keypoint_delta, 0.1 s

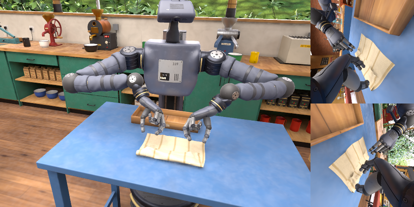R -10 467 754, -17 79 -58, 98 7 -19, 41, tips 15 18 124, 24 75 126, 7 75 125, -10 40 66, -22 39 59. L 174 471 708, -15 79 -59, 95 -5 -31, 41, tips 15 -19 125, 24 -75 125, 6 -75 125, -10 -40 66, -22 -39 60. Base. Camera 533, 1 42 91, 100 -2 0

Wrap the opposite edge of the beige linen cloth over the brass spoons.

R501489501503523536511521533t500500500i500500500m500500500r500500500l501500500 L500488500514524533505523535t500500500i500500500m500500500r500500500l500500500 B500500500
